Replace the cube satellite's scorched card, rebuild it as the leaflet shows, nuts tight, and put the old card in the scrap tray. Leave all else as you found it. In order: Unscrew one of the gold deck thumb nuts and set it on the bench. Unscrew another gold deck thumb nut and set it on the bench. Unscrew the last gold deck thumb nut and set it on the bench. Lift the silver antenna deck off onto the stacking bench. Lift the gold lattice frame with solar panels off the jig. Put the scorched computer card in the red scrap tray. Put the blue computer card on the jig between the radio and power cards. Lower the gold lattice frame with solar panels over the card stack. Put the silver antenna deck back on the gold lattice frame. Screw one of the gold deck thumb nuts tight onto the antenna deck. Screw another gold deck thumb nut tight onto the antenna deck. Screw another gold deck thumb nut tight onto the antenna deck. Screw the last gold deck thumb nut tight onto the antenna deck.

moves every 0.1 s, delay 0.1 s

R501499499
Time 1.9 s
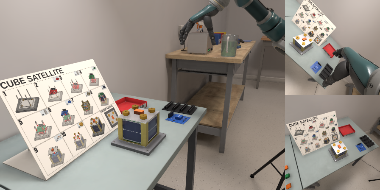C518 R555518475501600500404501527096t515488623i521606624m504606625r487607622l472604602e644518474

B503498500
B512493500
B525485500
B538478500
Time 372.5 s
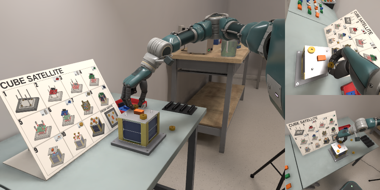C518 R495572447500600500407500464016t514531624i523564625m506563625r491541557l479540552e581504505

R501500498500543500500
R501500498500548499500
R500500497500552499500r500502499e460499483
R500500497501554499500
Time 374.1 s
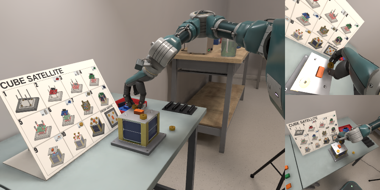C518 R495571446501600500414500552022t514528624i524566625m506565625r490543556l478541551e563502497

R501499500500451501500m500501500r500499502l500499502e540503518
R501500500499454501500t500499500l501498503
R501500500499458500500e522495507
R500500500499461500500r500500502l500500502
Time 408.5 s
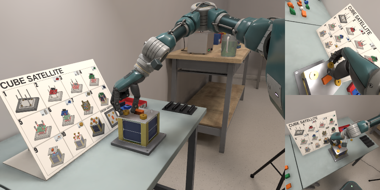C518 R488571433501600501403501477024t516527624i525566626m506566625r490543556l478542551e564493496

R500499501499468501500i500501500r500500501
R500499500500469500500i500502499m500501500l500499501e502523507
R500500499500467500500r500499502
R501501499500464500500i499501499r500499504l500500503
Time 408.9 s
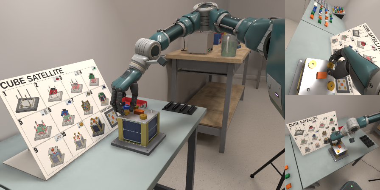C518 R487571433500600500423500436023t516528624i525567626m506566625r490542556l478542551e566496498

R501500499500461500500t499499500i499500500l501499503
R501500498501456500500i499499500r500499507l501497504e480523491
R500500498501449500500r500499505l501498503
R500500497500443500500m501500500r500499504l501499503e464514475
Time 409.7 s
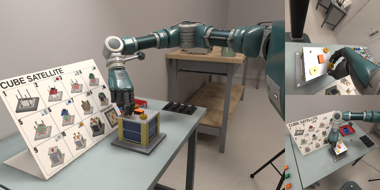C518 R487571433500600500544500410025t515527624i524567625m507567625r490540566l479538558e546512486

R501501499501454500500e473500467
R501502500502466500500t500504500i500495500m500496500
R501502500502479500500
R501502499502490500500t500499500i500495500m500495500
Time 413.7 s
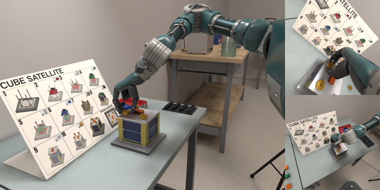C518 R487571433501600501403501525023t515528624i524566625m505565625r490543556l478542551e557496492

R500498499499456501500
R500498499499460501500i499498499
R500499500499464501500
R499499500500467501500t498499500
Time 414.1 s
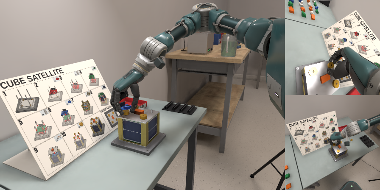C518 R488571433501600501407501463022t516528624i524566625m505566625r490543556l478542551e566495497

R499500500500468501500t498498500e500523505
R500500500500465501500
R501500500499463500500
R500499499499460500500
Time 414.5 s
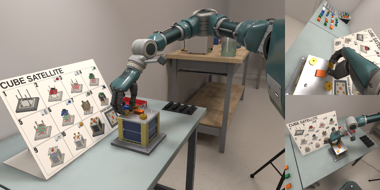C518 R487571433501600501434501425023t515527624i523566625m505566625r490543556l478542551e566502499

R500500498500454500500t501500500i500499500e475521487
R500500498500447501500
R500499498500443501500i501499500e460512472
R501499498500442500500i500499500
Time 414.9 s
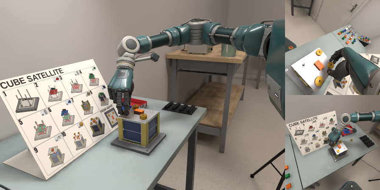C518 R487571433500600500491500400024t515527624i523566625m505566625r490543556l478542551e557510494

R500499498501441500500i501500500r500499502l500499502e458505461
R501501498501442500500i500501500
R500501498502449500500m501501500r500497503l501499504e468498462
R501501499502458500500t499502500i500499500m501498500r500499509l501498507
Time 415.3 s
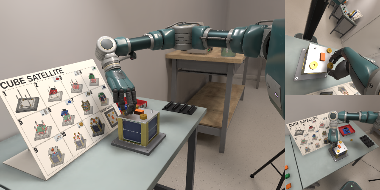C518 R487571433500600499566499425024t516527624i524566625m505566625r490542558l478541553e541513481

R500501500502471501500t499500500i500496500m501495500
R501502500501482500500m500495500
R500501500501492500500t500499500i500496500r500500501
Rt500504499i500500499m500499499
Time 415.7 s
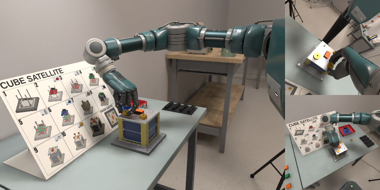C518 R487571432500600499592499461021t515527624i524563625m507562626r490540566l479539560e535513472

R500500499t501508498i499498499m500497498r500500498l500501498
Rt501512498i499496499m500495498r500500497l501500497
Rt501509498i499496499r500500497l501501497
R501500499500506501500t500507498r500500497l501501497
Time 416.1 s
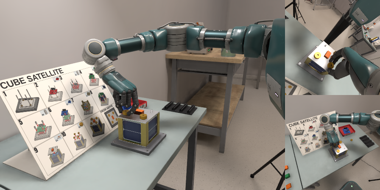C518 R487571433501600500593499463018t515530624i524563625m506563625r490540564l479539558e534513472

R501500499500518500500r500500497
R501500500500534500500r500500497l500500498
R501500500500548500500r500501497l500500498
R501500500500556500500
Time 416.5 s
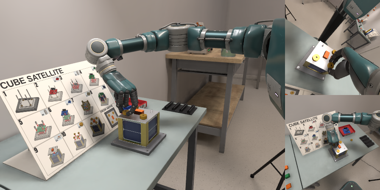C518 R487571433500600500581500442017t514530624i524563625m506562625r490540561l479540555e537514476

R501500500500560500500t502509498i499496499m500494498r500501497l500501498
R501500500500560500500t503511498i499495499l500501498
R501500500499560501500t503511497m499493497r500501498
R501500500499557501500l500501499
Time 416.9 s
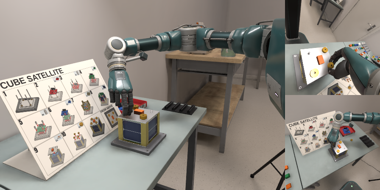C518 R487572433501600501515501401017t514531624i524563625m506562625r490541557l478541552e552516491

R501500500499551501500i499494498r500501499
R501500499500545500500e519450507
R501500499500540500500
R501499500500538500500
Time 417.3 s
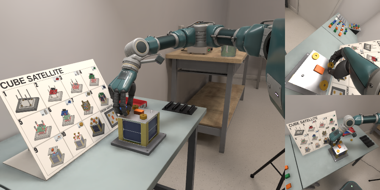C518 R487572433501600500447500415016t515531623i524562625m505561625r490542556l478542551e564509499

R502500499500534501500t500506498i499496499m501497499r500501499
R502500499500532500500t500508498i499495499m501496499e502495500
R502500499500535499500t500507499i499496499m500497499e499510502
R502500499500540499500t502509498i499495499m500495498
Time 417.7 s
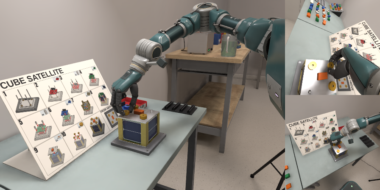C518 R487572433500600500413500450017t514531623i524563625m506562625r490543556l478542551e566495497

R501500498500544500500t502509497i499494498m500494497
R501500498500550500500t502510497i499493498m500493497
R501500498501556500500e463500474
R501500498501560499500m500494498
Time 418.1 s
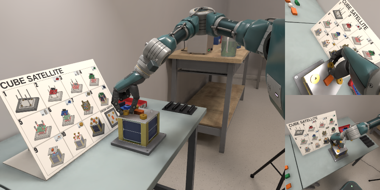C518 R487572433500600499400500508016t515531623i524563625m506562625r490543555l478542551e561499495

R500500498501560499500e456500462
R501500498501552499500
R501499497501539499500t501508498i499496499m500496499
R501499498501510499500t501503499i500499499m500499499e493499492
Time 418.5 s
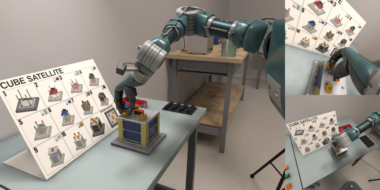C518 R487572433500600500435500576016t514531624i524562625m506562625r490543555l478542551e545499482

R501499499500481499500t501500500i500501500m500501500
R502498499500458500500t501499500i500502500
R501498499500447500500t500498500i500502500m500502500e537500535
R501498499500443500500t500499500
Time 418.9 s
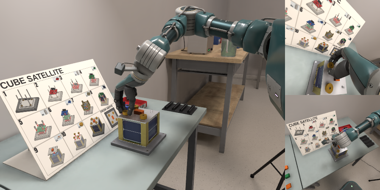C518 R487571433500600500425500566019t515529624i524564625m506564625r490543555l478542551e547498485

R501498500500443500500e541503531
R502499500500448501500e535499523
R501499500500455501500t500501500e524493513
R501499499499460500500
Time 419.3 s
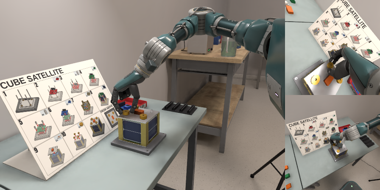C518 R487571433501600501400501495022t515528624i525565625m506565625r490543555l478542551e562498496

R500499499499463500500
R500499500499466500500
R500500500500467501500e499508501
R500500499500466501500
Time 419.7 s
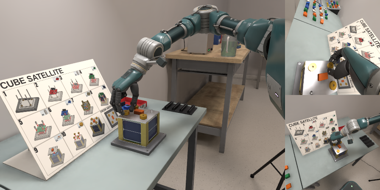C518 R487571433501600500416501446021t515529624i525565625m506565625r490543555l478542551e567497498

R500500499500463501500
R500500499500461500500
R500500498500456500500e480522491
R501500498501449500500
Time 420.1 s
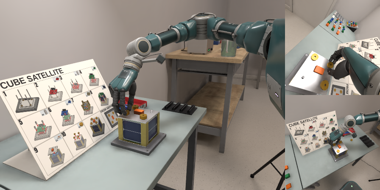C518 R487571433500600500453500412021t515529624i525566625m506565625r490543555l478542551e564505498

R501499498501443500500
R501499498500441500500e459511468
R500499498500441500500
R500500498501442500500e460502459
